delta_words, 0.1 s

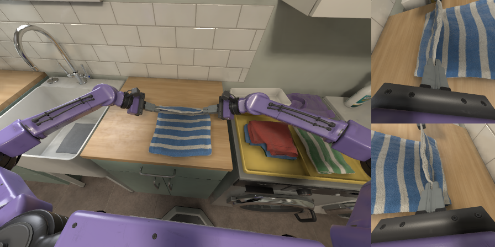R 97 453 431, -76 54 36, 9 -46 89, 3. L -137 454 441, 77 60 24, -8 46 -89, 3. Base. Head 6 52. Camera 566, 0 79 62, 100 0 0

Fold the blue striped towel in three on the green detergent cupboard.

R left 2 down 22 near 22 tipaway 4 close 3 L left 2 down 22 near 22 tipaway 4 close 3 B500500500
